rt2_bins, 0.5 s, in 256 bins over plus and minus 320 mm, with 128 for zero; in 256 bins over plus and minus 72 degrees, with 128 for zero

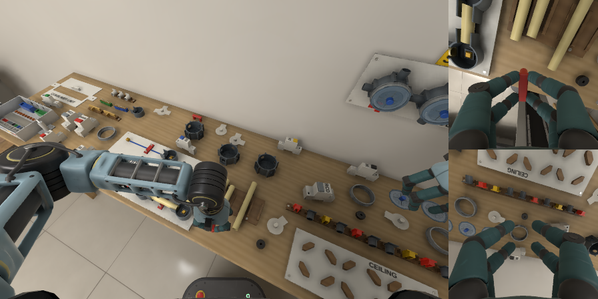R 299 -438 1072, -1 0 -100, 17 99 0, 23, tips 19 -19 131, 19 20 131, -19 20 131, -19 -20 131. L 296 27 935, 1 0 -100, -13 -99 0, 7, tips 19 12 130, 19 -11 130, -19 -13 130, -19 11 131. Base. Head 0 52. Camera 127 -3 1476, 61 0 -79, 0 -100 0

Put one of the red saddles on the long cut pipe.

0 128 128 128 128 128 128 202 128 128 128 128 128 128 128 128 128 128 128 128 148 169 137 127 129 106 255 128 128 128 128 128 128 128 128 128 128 128 128 128 128 128 128 128
